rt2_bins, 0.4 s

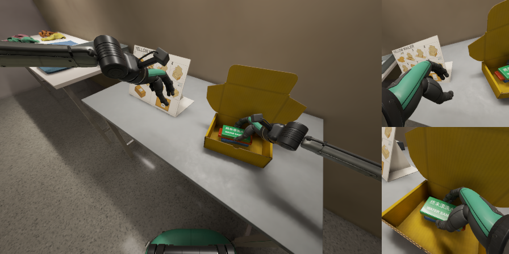R 516 -203 842, 20 46 -86, 96 -26 8, 54, tips 18 13 125, 23 83 125, 6 82 125, -10 43 56, -22 42 51. L 552 84 1000, 7 -26 -96, -98 16 -11, 40, tips 15 -19 124, 24 -74 125, 7 -74 126, -10 -40 66, -22 -39 60. Base. Head 0 38. Camera 153 0 1268, 68 0 -73, 0 -100 0

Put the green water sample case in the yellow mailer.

0 128 128 123 128 128 128 151 128 128 128 128 128 128 128 128 128 128 128 128 128 128 128 128 128 128 128 128 128 149 128 128 128 128 128 128 128 128 128 128 128 128 128 128 128 128 128 128 128 128
